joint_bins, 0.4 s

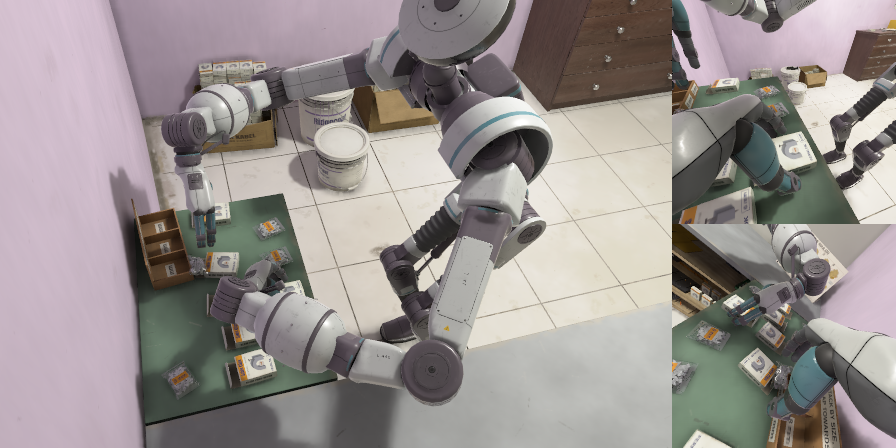R joints 85 36 -51 101 83 -78 -36, 712 -48 928, 8 -1 -100, 5 100 -1, 86, tips 21 5 154, 30 111 155, 6 111 154. L joints 83 49 -67 99 113 -82 -41, 557 146 827, -49 2 -87, 5 100 0, 81, tips 22 -6 154, 30 -108 155, 6 -108 154. Torso joints 418. Base. Camera 728 979 2036, -23 -63 -74, -95 31 3

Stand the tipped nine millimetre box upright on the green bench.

128 128 128 128 128 128 128 185 128 128 128 128 128 128 128 128 128 133 128 131 129 131 124 133 179 128 127 128 128 128 128 128 127 128 128 128 128 128
